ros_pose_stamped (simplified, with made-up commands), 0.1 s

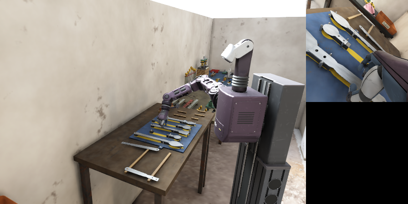R 331 -419 850, -5 0 -100, 48 88 -2, 21, tips 13 16 91, 14 62 92, 6 37 61, -8 34 52, -18 33 47. Base. Camera 452 850 1462, -3 -95 -32, -100 3 1
pose: {position: {x: 0.3308, y: -0.4192, z: 0.8504}, orientation: {x: -0.248, y: -0.968, z: 0.005, w: 0.024}}
gripper: {position: 0.0209}
thumb: {thumb_x: 0.0133, thumb_y: 0.0162, thumb_z: 0.0910}
index: {index_x: 0.0139, index_y: 0.0623, index_z: 0.0916}
middle: {middle_x: 0.0056, middle_y: 0.0371, middle_z: 0.0608}
ring: {ring_x: -0.0080, ring_y: 0.0343, ring_z: 0.0525}
little: {little_x: -0.0184, little_y: 0.0332, little_z: 0.0473}
base: {forward: 0.0000, left: 0.0000, turn_left: 0.000}

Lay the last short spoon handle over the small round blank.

pose: {position: {x: 0.3372, y: -0.3992, z: 0.8759}, orientation: {x: -0.249, y: -0.968, z: 0.005, w: 0.024}}
thumb: {thumb_x: 0.0138, thumb_y: 0.0163, thumb_z: 0.0916}
index: {index_x: 0.0139, index_y: 0.0624, index_z: 0.0915}
middle: {middle_x: 0.0056, middle_y: 0.0364, middle_z: 0.0620}
ring: {ring_x: -0.0080, ring_y: 0.0343, ring_z: 0.0552}
little: {little_x: -0.0174, little_y: 0.0332, little_z: 0.0502}
